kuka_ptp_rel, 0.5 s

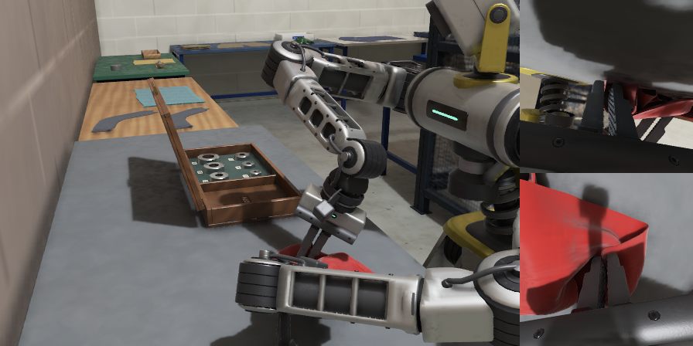R joints 105 1 -111 109 80 -85 48, 372 8 30, 37 -22 -90, 79 -43 43, 5. L joints 65 38 -78 79 -50 99 -103, 362 118 19, -70 -51 -51, 59 -81 0, 7. Torso joints 360. Base. Camera 639 755 470, -23 -91 -34, -97 25 -2

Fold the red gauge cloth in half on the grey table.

R: PTP_REL {A1 -0.05, A2 0.55, A3 -0.26, A4 0.39, A5 -0.31, A6 0.17, A7 -0.10}
R: GRIP(0.2)
L: PTP_REL {A1 -0.08, A2 0.17, A3 0.02, A4 0.47, A5 -0.01, A6 -0.20, A7 0.20}
L: GRIP(2.5)
